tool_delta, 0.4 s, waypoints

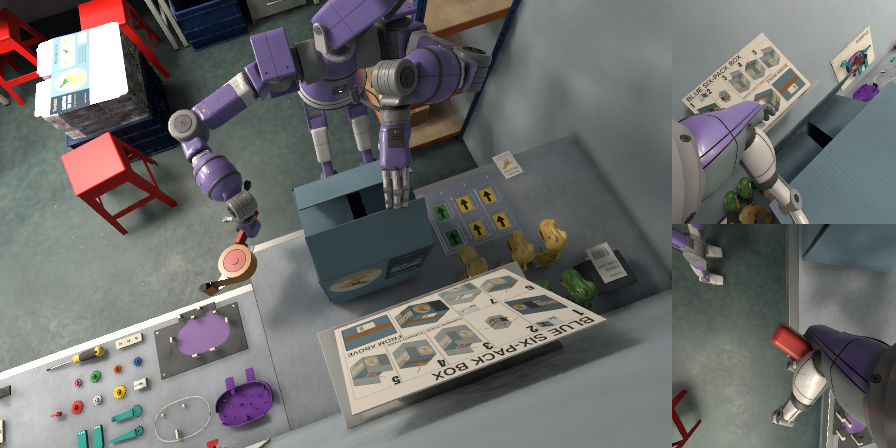R -424 1177 432, -75 64 16, 59 76 -29, 29, tips 3 -3 122, 21 41 65, 5 40 65, -9 26 74. L 59 790 395, 1 99 -17, -4 17 99, 96, tips 15 36 106, 21 -129 107, 4 -130 108, -12 -131 105. Base. Camera 2097, -7 94 34, 100 8 0

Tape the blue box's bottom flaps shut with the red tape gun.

R460528463473535545499t501503501i500502497m500501496r500499499 L499500495498501505500t500500500i500500500m500500500r500500500 B500500500
